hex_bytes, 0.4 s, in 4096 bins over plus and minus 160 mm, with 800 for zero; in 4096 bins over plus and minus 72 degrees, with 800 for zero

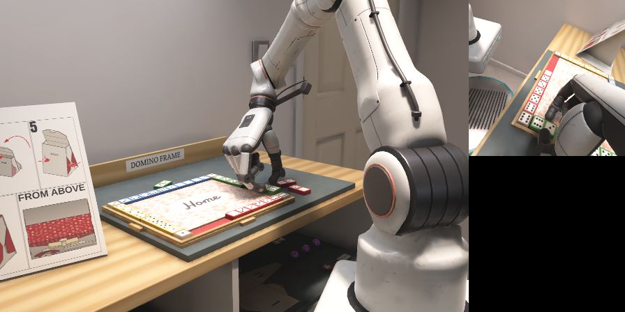R 70 336 1017, 25 96 -11, -70 11 -70, 9, tips 25 44 155, 25 85 157, 9 64 89, -14 61 79, -31 60 72. Base. Camera 372, 0 24 97, 100 2 0

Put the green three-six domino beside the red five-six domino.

7FD8238367FA7FE7FEFFF800800800800800800800800800800800800800800800800800800
